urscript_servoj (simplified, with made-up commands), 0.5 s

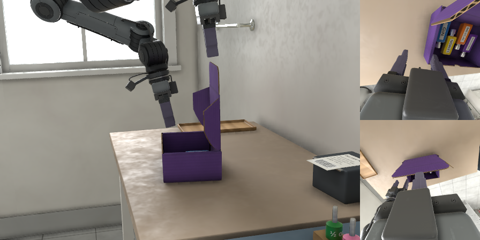R joints 28 -11 -41 75 25 -100 35, 517 48 1112, 12 -4 -99, -29 -96 0, 0. L joints 17 30 -38 74 -49 -40 63, 451 220 901, 17 -17 -97, -31 -94 11, 62. Torso joints 701. Base. Camera 54 -996 1182, 33 92 -21, 94 -34 -3
right: servoj([0.4844, -0.1931, -0.7241, 1.3102, 0.4334, -1.7514, 0.6054])
right: rq_move(255)
left: servoj([0.2920, 0.5256, -0.6643, 1.2842, -0.8543, -0.7026, 1.1035])
left: rq_move(87)
set_torso([0.701])
set_base([0.000, 0.000, 0.0000])

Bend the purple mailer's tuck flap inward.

right: servoj([0.4674, -0.2006, -0.7100, 1.2688, 0.4283, -1.6980, 0.5988])
left: servoj([0.2991, 0.5018, -0.6904, 1.2097, -0.7914, -0.6699, 1.0458])
